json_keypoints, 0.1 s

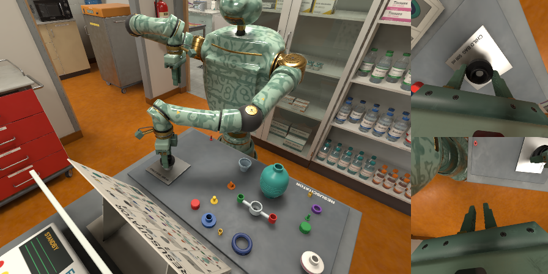R 332 -149 271, 0 0 -100, 94 34 0, 18. L 559 9 66, 0 0 -100, -78 -62 0, 57. Base. Camera 925 489 625, -62 -49 -61, -63 77 2
{"right": {"points": [331.9, -148.7, 390.7, 314.4, -155.5, 270.6, 350.3, -142.4, 270.7]}, "left": {"points": [559.4, 8.9, 186.0, 529.2, -14.9, 66.0, 589.4, 33.0, 66.0]}, "base": [0.0, 0.0, 0.000]}

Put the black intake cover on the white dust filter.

{"right": {"points": [332.1, -148.5, 390.6, 314.6, -155.3, 270.5, 350.5, -142.2, 270.6]}, "left": {"points": [560.1, 9.8, 185.6, 529.6, -12.8, 65.6, 590.1, 32.8, 65.6]}, "base": [0.0, 0.1, 0.000]}
